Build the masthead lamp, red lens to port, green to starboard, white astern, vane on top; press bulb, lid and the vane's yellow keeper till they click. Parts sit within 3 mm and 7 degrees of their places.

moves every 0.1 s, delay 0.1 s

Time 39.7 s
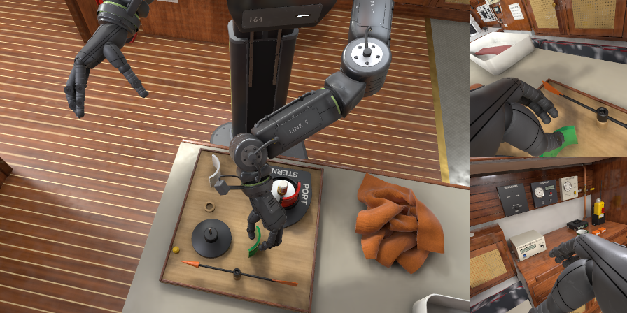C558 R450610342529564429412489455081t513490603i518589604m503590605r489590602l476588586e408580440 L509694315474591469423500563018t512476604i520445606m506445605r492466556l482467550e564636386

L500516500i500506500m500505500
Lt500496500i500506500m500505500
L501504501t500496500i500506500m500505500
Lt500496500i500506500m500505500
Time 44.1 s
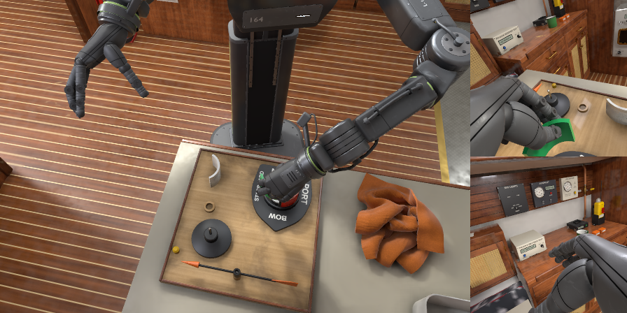C558 R450610342529564429412489455081t513490603i518589604m503590605r489590602l476588586e408580440 L514677340469591529575505566000t512468604i520457606m506455605r491465547l482465543e604633389

L502501514499525501500
L502504514500525501500
L502508513500525500500
L502516512500523500500e480507497
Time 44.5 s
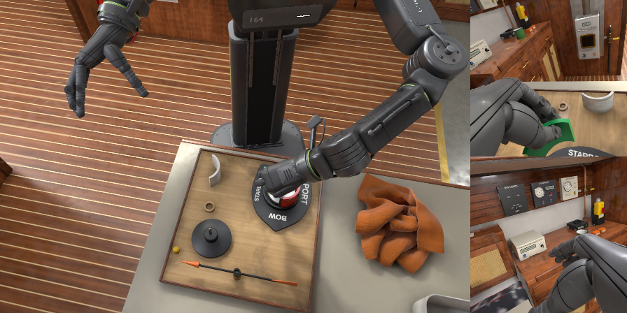C558 R450610342529564428412489455081t513490603i518589604m503590605r489590602l476588586e408580440 L514678345478590537592506539000t512468604i520457606m506455605r491465547l482465543e600637388

L502527510500518500500e482510499
L502533507500512501500e485512500
L501533504
L501525503
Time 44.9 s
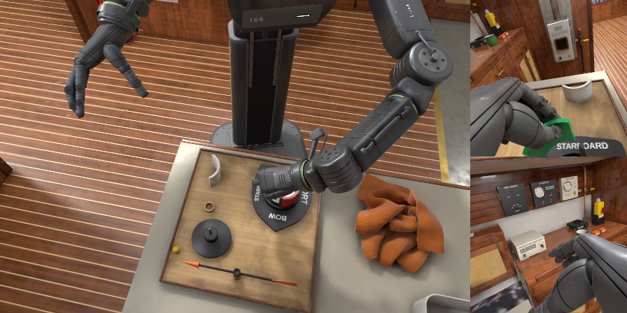C558 R450610342529564429412489455081t513490603i518589604m503590605r489590602l476588586e408580440 L515686348486590541598506521000t512468604i520457606m506455605r491465547l482465543e594640387

L501515502
hold
hold
hold
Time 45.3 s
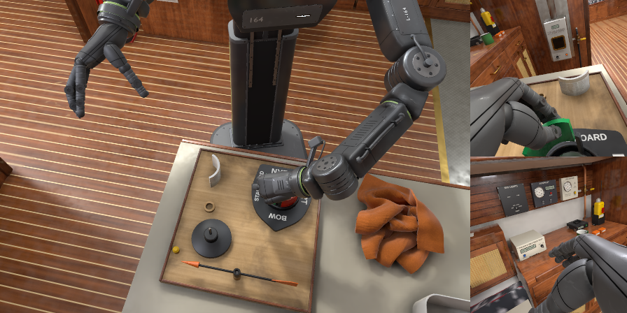C558 R450610342529564429412489455081t513490603i518589604m503590605r489590602l476588586e408580440 L515691348486590541598507519000t512468604i520457606m506455605r491465547l482465543e592643388

hold
L502500502499500499500
L503500502499500498500t504484494i498508497r500499499
L504501502498500497500
L504501503498500497500
L504503503
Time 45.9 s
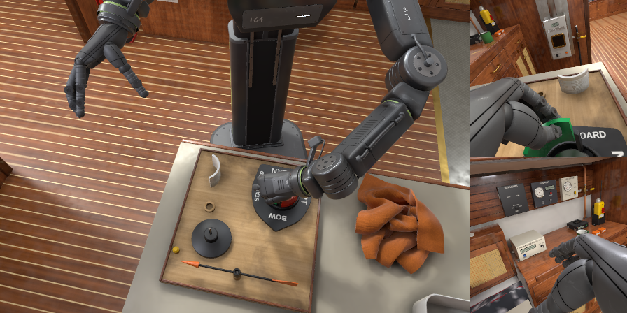C558 R450610342529564429412489455081t513490603i518589604m503590605r489590602l476588586e408580440 L515692348488591540598505519000t513468604i520456606m506455605r492464547l482465542e593643388

L503506502
L502507501
L501508501
L501507501
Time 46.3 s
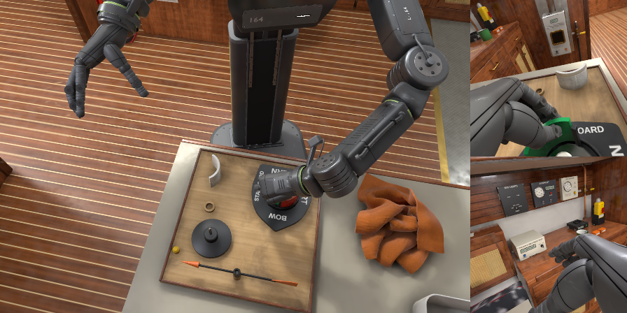C558 R450610342529564428412489455081t513490603i518589604m503590605r489590602l476588586e408580440 L516694349489592539598503519000t513468604i521456606m506455605r492464547l482465542e593643388

L501507501
hold
hold
hold
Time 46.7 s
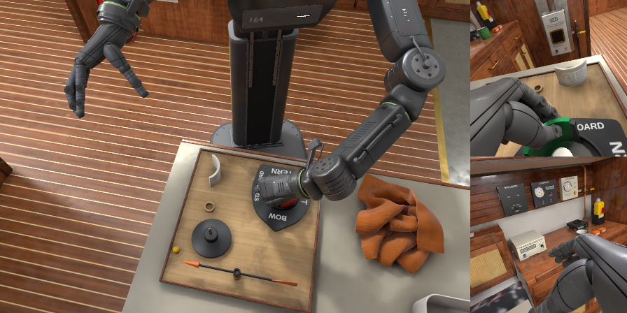C558 R450610342529564429412489455081t513490603i518589604m503590605r489590602l476588586e408580440 L516696349489592539598503519000t513468604i521456606m506455605r492464547l482465542e593645388

Lt502489495i498507497m499506497
L500499502t501496499i499502499m500502499
Lt500501500i500499500m500499500
Lt500501500i500498500m500498500
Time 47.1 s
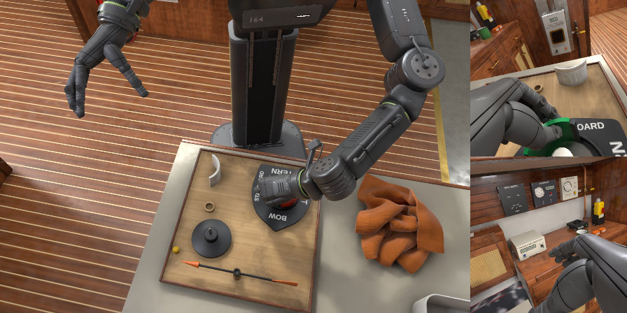C558 R450610342529564429412489455081t513490603i518589604m503590605r489590602l476588586e408580440 L516696349489592539598503519001t513469604i521456606m506455605r492464547l482465542e593645388

L501499501t500501500i500498500m500498500
L501497501t500502500i500497500m500498500
L501486501t500505500i500494500m500495500r500501501l500500501
L499473502i500493500l501502502
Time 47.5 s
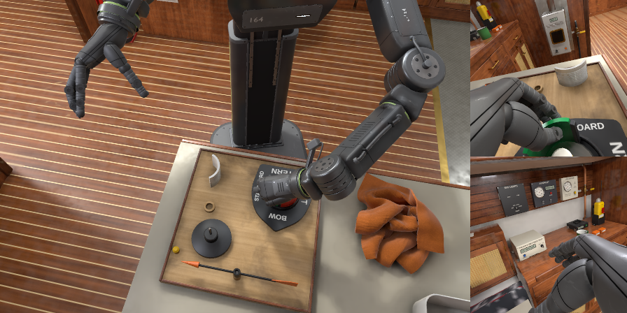C558 R450610342529564429412489455081t513490603i518589604m503590605r489590602l476588586e408580440 L516696349489592539598503519004t513470604i521454606m506452605r492464547l482465542e593645388

L491461506t500502500i499495500m499496500r500500504l500501503
L480457511500499499500t500501500r500501503l501502504e497476493
L466465517t500502500i500497499m499497500r500501506l500501505e487478492
L456477522501498498500
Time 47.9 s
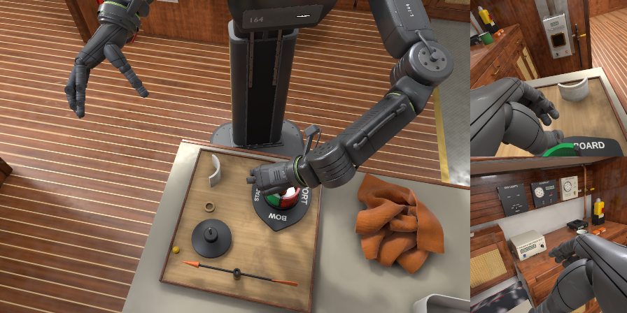C558 R450610342529564428412489455081t513490603i518589604m503590605r489590602l476588586e408580440 L512684350490592538598503520014t513474604i520447606m505448605r492465550l482467546e594640387

L451492525501498498500i500498500m500498500r500501504
L451501525501497498500r500500502l501500501
L456507522l501500501
L464508519500498499500r500500501
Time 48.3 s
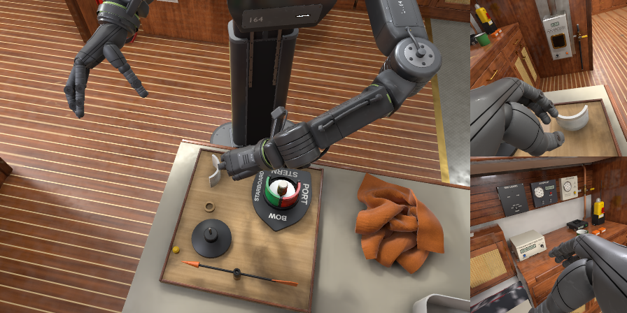C558 R450610342529564428411489455081t513490603i518589604m503590605r489590602l476588586e408580440 L496681358491592539598500522018t513476604i520445606m505445605r492466555l482468549e586636385

L477506513
hold
L497501503
hold
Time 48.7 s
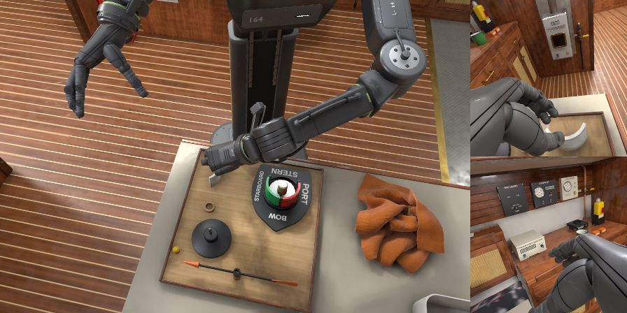C558 R450610342529564428412489455081t513490603i518589604m503590605r489590602l476588586e408580440 L488683361491592539597499523018t513476604i520445606m505445605r492466556l482468550e579636385

hold
hold
L500508505
L499518510500500501500
L499526513e500513503
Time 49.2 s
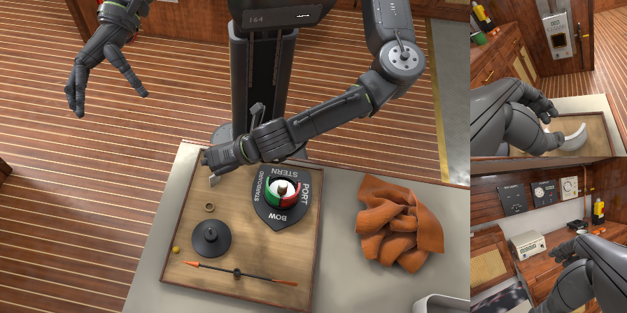C558 R450610342529564429412489455081t513490603i518589604m503590605r489590602l476588586e408580440 L488685362491592539597499523018t513476604i520445606m505445605r492466556l482468550e579637385

L499528513
L500528511
L500525509t500498500i500504500m500503500
L500520505t500496500i500506500m500505500
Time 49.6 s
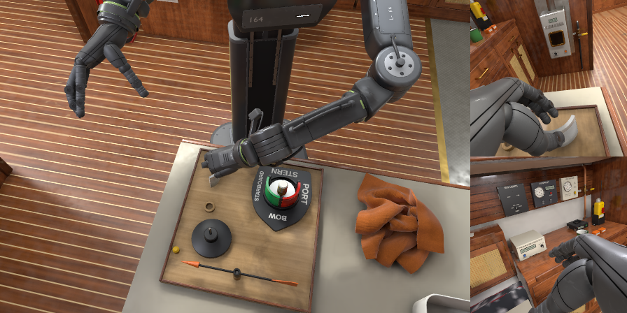C558 R450610342529564429412489455081t513490603i518589604m503590605r489590602l476588586e408580440 L487694365491591539597500523018t513476604i520445606m505445605r492466556l482468550e579641386

L501515503i500506500
L501509502t500496500i500506499m500505500
Lt500497500i500506499m500505500
Lt500497500i500506500m500505500
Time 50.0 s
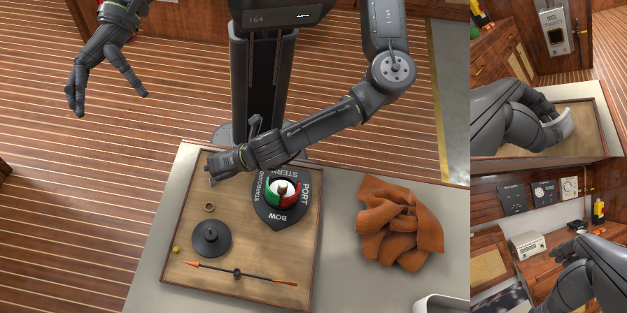C558 R450610342529564429412489455081t513490603i518589604m503590605r489590602l476588586e408580440 L487699366491591539597500523009t513472604i520451606m505450605r492466556l482468550e579645387

Lt500496500m500505500
Lt500499500i500501500m500501500
Lt500493498i499502498m500503498r500500499
Lt501487495i498505497m499505496r500500497l500500498
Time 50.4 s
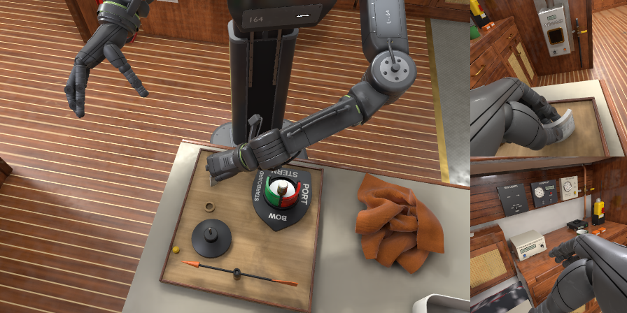C558 R450610342529564428412489455081t513490603i518589604m503590605r489590602l476588586e408580440 L487699366491591539597500523003t513471605i520456606m505454606r492466556l482468550e579645387

Lt502484494i498506497m499507496
Li498507497l501500498
Li498508497m500507497r500500498l501500498
Lr500500498
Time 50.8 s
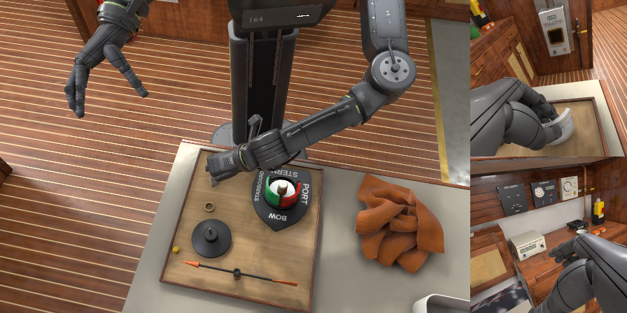C558 R450610342529564429412489455081t513490603i518589604m503590605r489590602l476588586e408580440 L487699366491591539597500523001t513468604i519456605m505455605r492466553l483468548e579645387

Lt501486495r500500498l500500498
Lr500500498l500500498
hold
L503494501500498501500r500500498l500499498
L506485500500495501500
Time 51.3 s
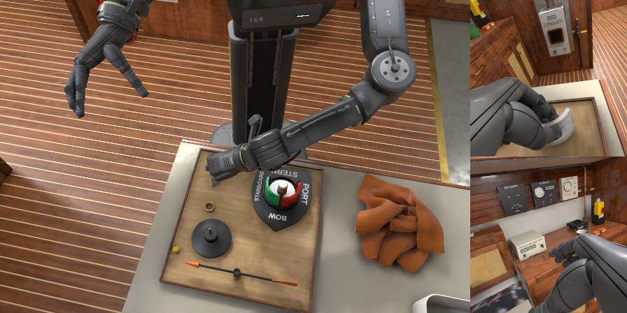C558 R450610342529564429412489455081t513490603i518589604m503590605r489590602l476588586e408580440 L487699366491591539597500523001t513469604i519456605m506455605r492467550l482467545e579645387

L512478499500489501500
L518475498500483500500r500499499l500499499e530475495
L522476498500479500500e534470496
L524478498500477501500e535468498
